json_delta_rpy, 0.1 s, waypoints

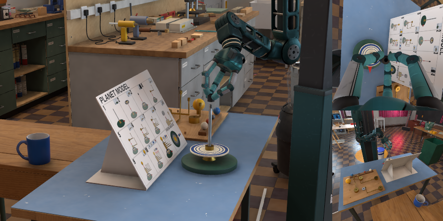R 98 328 239, 11 60 -80, 98 8 20, 15, tips 0 -18 152, 8 5 148, -17 10 152. Base. Camera -968 1609 647, 67 -69 -27, -71 -70 0

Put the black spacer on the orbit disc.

{"arm": {"position": {"x": 1.7, "y": -0.8, "z": -5.5}, "rotation": {"roll": 0.0, "pitch": 0.2, "yaw": 0.0}, "grip": 0.00, "thumb": {"thumb_x": 0.0, "thumb_y": 4.3, "thumb_z": -2.6}, "index": {"index_x": -1.1, "index_y": 1.0, "index_z": -0.6}, "middle": {"middle_x": 6.0, "middle_y": -5.0, "middle_z": -3.2}}, "base": {"forward": 0.6, "left": 0.0, "turn_left": 0.0}}
